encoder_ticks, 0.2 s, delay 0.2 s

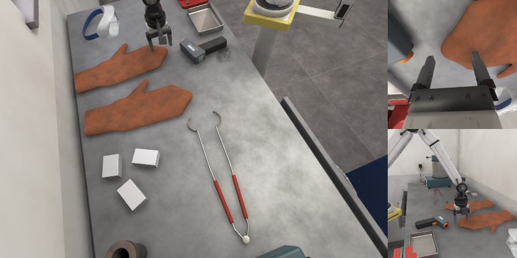R joints 54 34 114 1 30 -105, 353 -333 194, 3 -2 -100, 76 -65 4, 62. Camera 866 87 753, -38 -25 -89, -43 90 -7
2664,2433,3350,2063,2386,857,62

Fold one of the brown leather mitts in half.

2664,2451,3348,2064,2369,856,62
